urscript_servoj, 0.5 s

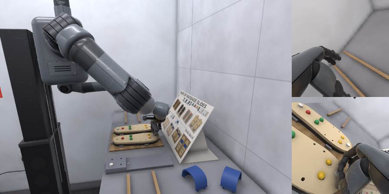R joints 38 34 -76 91 63 -34 -24, 457 30 38, 1 4 -100, 14 99 4, 0, tips 17 39 106, 24 50 108, 6 44 72, -13 40 64. L joints -28 30 -10 127 -13 -86 79, 358 400 159, -1 0 -100, -47 -88 0, 96, tips 16 13 122, 29 -106 123, 6 -107 125, -13 -40 67. Torso joints 817. Base. Camera 174 -812 479, 26 94 -23, 96 -27 -3
servoj([0.6717, 0.5947, -1.3218, 1.5942, 1.0972, -0.5883, -0.4147]) # right
rq_move(255) # right
set_thumb([0.017, 0.039, 0.106]) # right
set_index([0.024, 0.050, 0.108]) # right
set_middle([0.006, 0.044, 0.072]) # right
set_ring([-0.013, 0.040, 0.064]) # right
servoj([-0.4851, 0.5203, -0.1675, 2.2243, -0.2273, -1.5023, 1.3725]) # left
rq_move(0) # left
set_thumb([0.016, 0.013, 0.122]) # left
set_index([0.029, -0.106, 0.123]) # left
set_middle([0.006, -0.107, 0.125]) # left
set_ring([-0.013, -0.040, 0.067]) # left
set_torso([0.817])
set_base([0.000, 0.000, 0.0000])

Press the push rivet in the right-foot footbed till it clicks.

servoj([0.6677, 0.5999, -1.3210, 1.6023, 1.0896, -0.5881, -0.4104]) # right
set_thumb([0.018, 0.049, 0.103]) # right
set_index([0.023, 0.041, 0.103]) # right
set_middle([0.006, 0.044, 0.067]) # right
set_ring([-0.013, 0.040, 0.058]) # right
servoj([-0.4850, 0.5204, -0.1668, 2.2259, -0.2265, -1.5042, 1.3716]) # left
set_index([0.030, -0.107, 0.123]) # left
set_middle([0.006, -0.107, 0.124]) # left
set_base([0.000, 0.000, 0.0005])
